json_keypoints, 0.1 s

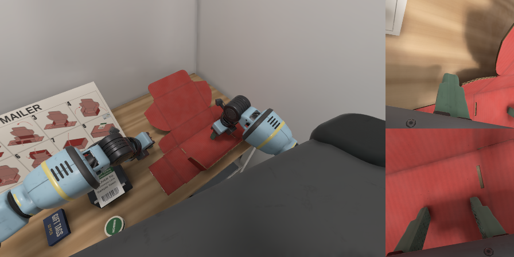R 494 -323 17, 26 7 -96, 23 -97 0, 59. L 536 -22 57, 44 -41 -80, 3 -88 47, 0. Base. Head -25 52. Camera 144 -31 614, 56 -26 -79, -42 -91 0
{"right": {"points": [463.7, -331.2, 132.7, 485.2, -284.7, 17.1, 503.6, -362.0, 16.8]}, "left": {"points": [483.7, 27.0, 152.9, 536.3, -30.7, 61.3, 535.6, -13.1, 51.9]}, "base": [0.0, 0.0, 0.000], "head": [-0.438, 0.906]}

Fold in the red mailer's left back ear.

{"right": {"points": [463.7, -333.5, 125.0, 484.3, -286.3, 9.5, 502.8, -364.0, 8.7]}, "left": {"points": [491.7, 26.6, 145.0, 541.9, -35.0, 54.5, 541.4, -17.6, 44.6]}, "head": [-0.436, 0.906]}
